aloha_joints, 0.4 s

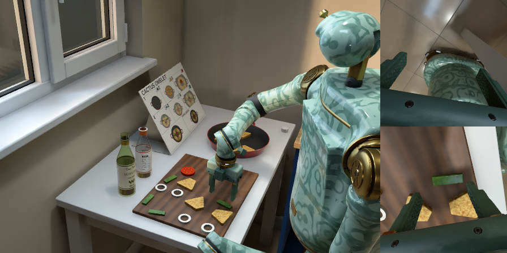R joints 46 48 -70 124 89 -112 46, 339 -196 828, 0 -1 -100, -87 50 0, 70. L joints 7 -2 -12 98 40 -122 53, 377 165 709, 0 0 -100, 0 -100 0, 110. Torso joints 337. Base. Camera 442 931 1662, 1 -89 -46, -100 -4 4
[0.126, -0.041, -0.204, 1.702, 0.692, -2.125, 0.931, 1.00, 0.808, 0.841, -1.214, 2.169, 1.557, -1.957, 0.803, 0.64, 0.337, 0.000, 0.000, 0.000]

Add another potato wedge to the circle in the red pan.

[0.126, -0.041, -0.204, 1.702, 0.692, -2.125, 0.930, 1.00, 0.839, 0.646, -1.289, 2.085, 1.529, -2.018, 0.953, 0.64, 0.337, 0.000, 0.000, 0.000]
